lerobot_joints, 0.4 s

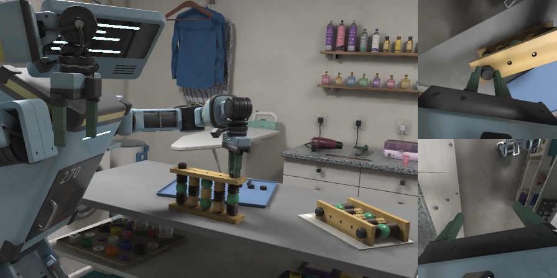R joints 40 122 19 118 134 -100 34, 308 -379 1193, 0 0 -100, 0 100 0, 110. L joints 115 47 -75 99 92 -103 88, 517 259 1003, 0 0 -100, -59 80 0, 29. Torso joints 406. Base. Camera 754 -1200 1338, -21 96 -15, 97 22 4
{"right_j1.pos": 40.1, "right_j2.pos": 122.4, "right_j3.pos": 18.6, "right_j4.pos": 118.0, "right_j5.pos": 134.3, "right_j6.pos": -100.4, "right_j7.pos": 33.8, "right_grip.pos": 100, "left_j1.pos": 115.2, "left_j2.pos": 47.3, "left_j3.pos": -75.3, "left_j4.pos": 99.3, "left_j5.pos": 91.6, "left_j6.pos": -103.5, "left_j7.pos": 88.5, "left_grip.pos": 26, "t1.pos": 405.7, "forward.pos": 0.0, "left.pos": 0.0, "turn_left.pos": 0.0}

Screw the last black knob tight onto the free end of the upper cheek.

{"right_j1.pos": 40.1, "right_j2.pos": 122.4, "right_j3.pos": 18.6, "right_j4.pos": 118.0, "right_j5.pos": 134.3, "right_j6.pos": -100.4, "right_j7.pos": 33.8, "right_grip.pos": 100, "left_j1.pos": 114.4, "left_j2.pos": 47.3, "left_j3.pos": -74.3, "left_j4.pos": 99.7, "left_j5.pos": 90.8, "left_j6.pos": -103.9, "left_j7.pos": 36.5, "left_grip.pos": 13, "t1.pos": 405.8, "forward.pos": 0.2, "left.pos": -0.1, "turn_left.pos": 0.0}
